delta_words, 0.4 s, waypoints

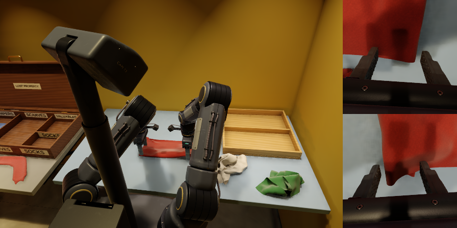R 35 815 845, 0 100 0, 17 0 99, 60. L -209 817 890, 0 100 0, -18 0 -98, 65. Base. Camera 1634, -4 56 83, 100 7 0

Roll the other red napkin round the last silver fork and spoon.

R left 1 down 24 near 2 tipaway 0 L left 1 down 23 near 2 tipaway 0 close 2 B500501500
